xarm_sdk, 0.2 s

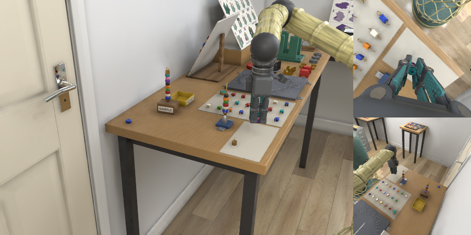R 547 -125 65, 0 0 -100, 0 100 0, 13. Base. Camera 740 942 569, 6 -90 -43, -100 -6 -1
arm.set_servo_cartesian([546.8, -125.3, 65.3, -179.8, -0.1, 179.8])
arm.set_gripper_position(100)
base.move(0.0, 0.0, 0.0)

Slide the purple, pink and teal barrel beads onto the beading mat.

arm.set_servo_cartesian([544.2, -123.9, 36.9, -179.9, -0.1, 179.8])
arm.set_gripper_position(70)
